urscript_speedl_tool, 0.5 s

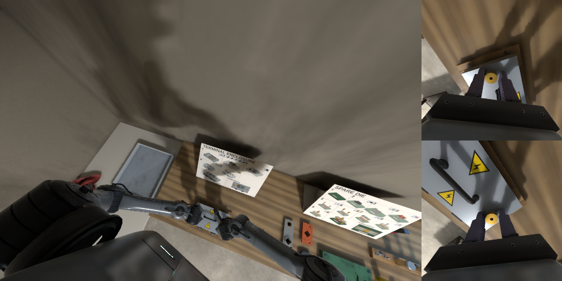R 75 967 -94, 0 100 0, 74 0 67, 32. L -85 965 -36, -1 100 0, 76 0 65, 32. Base. Camera 1017, 0 90 43, 100 0 0

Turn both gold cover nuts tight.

speedl(in_tool([-0.001, -0.001, -0.001, 0.01, 0.00, -2.18]), a=5) # right
rq_move(167) # right
speedl(in_tool([0.001, -0.001, -0.001, 0.00, 0.00, -2.17]), a=5) # left
rq_move(166) # left
set_base([0.000, 0.000, 0.000])
